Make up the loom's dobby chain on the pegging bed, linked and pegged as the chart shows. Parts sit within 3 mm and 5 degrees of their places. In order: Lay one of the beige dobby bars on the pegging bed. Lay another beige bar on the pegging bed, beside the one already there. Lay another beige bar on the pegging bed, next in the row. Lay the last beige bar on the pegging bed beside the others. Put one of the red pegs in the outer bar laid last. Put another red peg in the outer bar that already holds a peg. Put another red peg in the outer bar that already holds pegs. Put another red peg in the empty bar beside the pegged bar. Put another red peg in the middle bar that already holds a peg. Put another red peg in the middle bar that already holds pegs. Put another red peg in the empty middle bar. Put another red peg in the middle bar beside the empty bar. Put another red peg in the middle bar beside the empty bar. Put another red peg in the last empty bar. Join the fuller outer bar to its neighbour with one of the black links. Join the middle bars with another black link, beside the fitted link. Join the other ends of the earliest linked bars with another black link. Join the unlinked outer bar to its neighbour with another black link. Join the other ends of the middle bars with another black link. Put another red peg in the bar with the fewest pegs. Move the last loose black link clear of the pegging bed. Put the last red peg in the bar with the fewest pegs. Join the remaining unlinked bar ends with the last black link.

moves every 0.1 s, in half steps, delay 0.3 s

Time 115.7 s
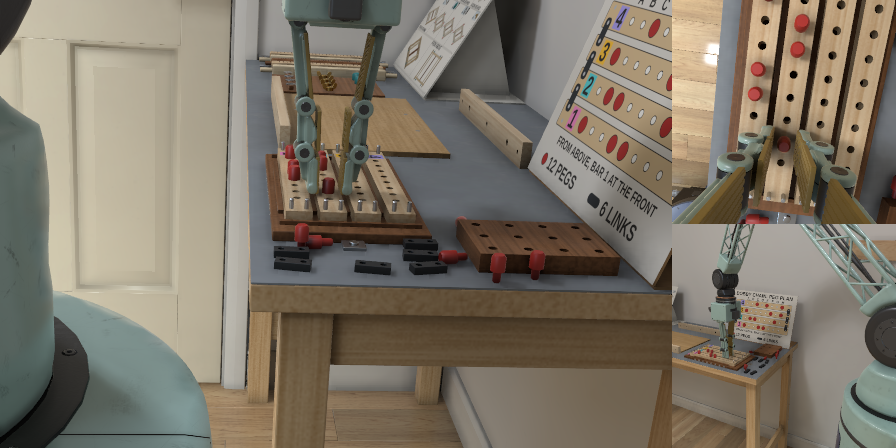C518 R502568503500600500600500509024e485386440

R491478455
R487488433
R483496420
R483500413
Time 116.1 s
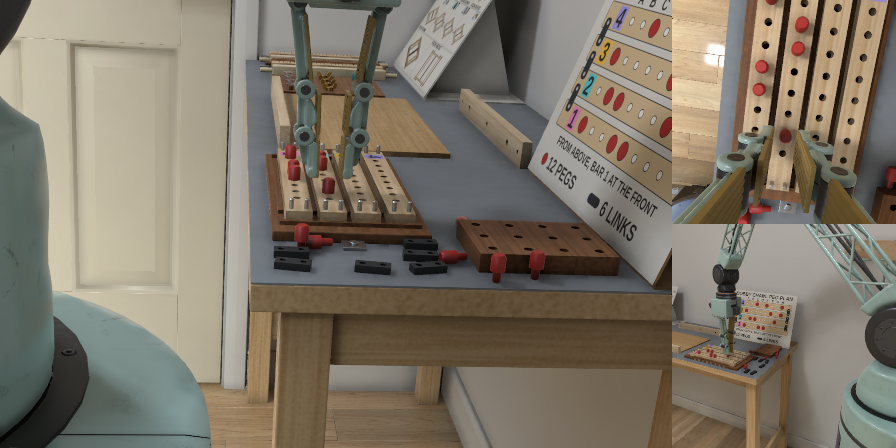C518 R502562500500600500600500509024e484380434

R484500415
R485502427
R488504445
R494504471
